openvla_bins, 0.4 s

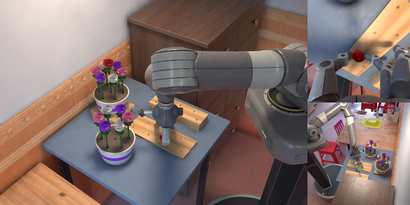R 44 135 1376, 0 73 68, -3 -68 73, 32, tips 0 -30 175, 30 104 172, 0 26 177, -30 107 170. Base. Camera 1827, 0 -76 -65

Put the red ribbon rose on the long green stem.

128 98 103 128 128 128 28 128 126 129 128 126 129 128 133 130 128 127 129 128 128 128
